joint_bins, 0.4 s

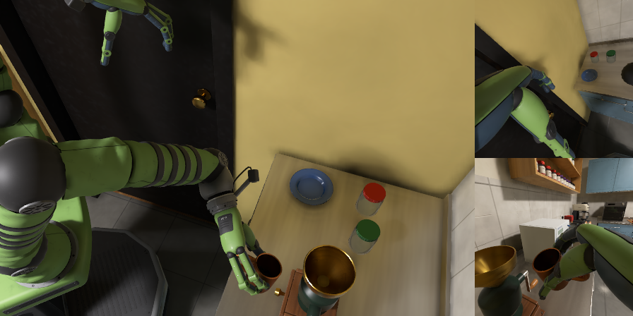R joints -1 17 -3 119 94 -89 -5, 524 -510 263, 32 -59 -74, -55 -75 36, 63, tips 15 1 146, 23 79 144, 6 79 144. L joints -53 13 5 84 -43 80 58, 438 -51 534, 0 0 -100, -100 0 0, 118, tips 15 27 141, 23 -110 144, 6 -110 144. Torso joints 514. Camera 346 -755 1049, 26 55 -80, 91 -43 0

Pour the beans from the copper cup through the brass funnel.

136 107 122 125 95 158 57 104 128 128 128 128 128 128 128 128 128 128 128 128 128 128 128 128 255 128 128 128 128 128 128 128 128 128 128
